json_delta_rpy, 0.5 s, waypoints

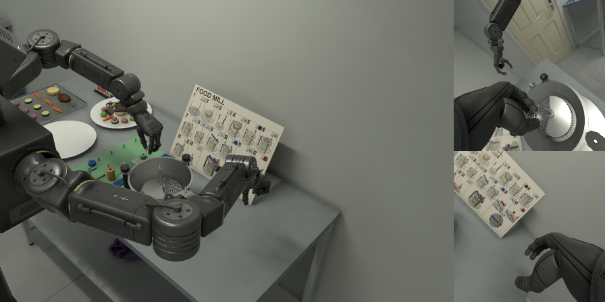R 534 -419 212, 0 0 -100, 100 9 0, 40, tips 13 13 104, 20 65 105, 5 66 105, -8 34 55, -18 33 50. L 445 -76 253, 0 1 -100, -9 100 1, 12, tips 13 -25 105, 20 -48 106, 5 -50 106, -8 -35 47, -18 -35 42. Base. Camera -224 -929 1063, 62 50 -60, 66 -75 5

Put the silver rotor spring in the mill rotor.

{"right": {"position": {"x": 0.0, "y": 0.7, "z": 0.4}, "thumb": {"thumb_x": 0.1, "thumb_y": -0.2, "thumb_z": 0.0}, "index": {"index_x": 0.0, "index_y": 0.1, "index_z": 0.0}, "middle": {"middle_x": 0.0, "middle_y": 0.1, "middle_z": 0.0}, "ring": {"ring_x": 0.0, "ring_y": 0.0, "ring_z": 0.1}, "little": {"little_x": 0.1, "little_y": 0.0, "little_z": 0.0}}, "left": {"position": {"x": 3.4, "y": -44.4, "z": -12.5}, "rotation": {"roll": -0.6, "pitch": -0.3, "yaw": 0.1}, "grip": 0.00, "thumb": {"thumb_x": 1.0, "thumb_y": -10.1, "thumb_z": -2.5}, "index": {"index_x": -0.8, "index_y": 4.0, "index_z": -1.6}, "middle": {"middle_x": -0.3, "middle_y": 5.8, "middle_z": -2.3}, "ring": {"ring_x": -0.1, "ring_y": -0.1, "ring_z": -0.1}, "little": {"little_x": 0.4, "little_y": 0.4, "little_z": 0.3}}, "base": {"forward": 0.0, "left": -0.1, "turn_left": 0.0}}
